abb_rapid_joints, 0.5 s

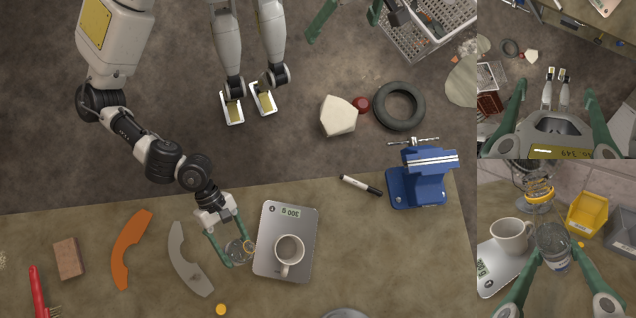R joints 57 40 -29 107 -31 -50 47, 743 -289 129, 86 14 -48, 33 -89 32, 54. L joints 165 14 -86 115 -80 49 -163, 351 61 401, 0 0 -100, 0 -100 0, 124. Torso joints 478. Camera 676 -266 1045, -18 6 -98, 30 96 0
T_ROB_R: MoveAbsJ [56.7,39.6,-29.2,107.0,-31.3,-49.8,47.2], vmax, fine, tool0;
T_ROB_R: g_MoveTo 53.9;
T_ROB_L: MoveAbsJ [164.7,14.2,-86.4,115.4,-80.3,49.4,-162.6], vmax, fine, tool0;
T_ROB_L: g_MoveTo 124.0;
Set_torso [478.4];

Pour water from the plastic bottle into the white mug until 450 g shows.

T_ROB_R: MoveAbsJ [63.3,38.7,-47.6,101.0,-0.5,-54.5,15.9], vmax, fine, tool0;
T_ROB_R: g_MoveTo 51.8;
T_ROB_L: MoveAbsJ [164.6,14.3,-86.3,115.6,-80.2,49.4,-162.5], vmax, fine, tool0;
